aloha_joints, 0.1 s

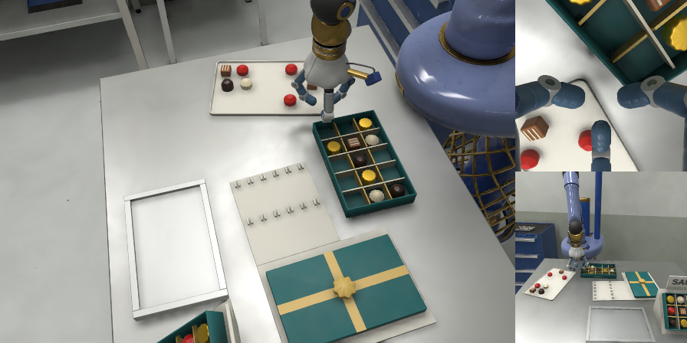R joints -8 23 9 127 -6 31 -4, 409 97 943, 0 1 -100, 90 43 1, 31, tips 0 -24 133, 20 12 133, -21 12 133. Torso joints 595. Camera 581 743 1657, -2 -58 -82, -99 12 -6
[-0.133, 0.394, 0.154, 2.209, -0.107, 0.539, -0.077, 0.22, 0.000, -0.024, 0.133, 0.020, 0.012, 0.133, -0.021, 0.012, 0.133, 0.595]

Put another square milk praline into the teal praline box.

[0.032, 0.382, 0.178, 2.235, -0.137, 0.531, -0.349, 0.22, 0.000, -0.023, 0.133, 0.021, 0.012, 0.133, -0.021, 0.012, 0.133, 0.595]
